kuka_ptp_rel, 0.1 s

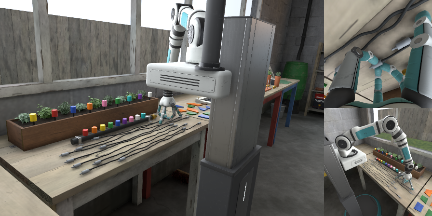R joints 40 67 89 0 24 -40, 479 -352 1, 0 0 -100, 100 0 0, 10, tips 0 -13 132, 107 -34 135, 7 11 132, -7 11 132, -106 -34 135. Torso joints 872. Base. Camera -385 826 455, 59 -77 -25, -78 -62 5

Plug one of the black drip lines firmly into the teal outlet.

PTP_REL {A1 0.00, A2 -0.65, A3 0.45, A4 0.00, A5 0.20, A6 -0.01}
GRIP(0.0)
SET_index({index_x -1.4, index_y 0.4, index_z 1.3})
SET_little({little_x 1.5, little_y 0.5, little_z 1.4})
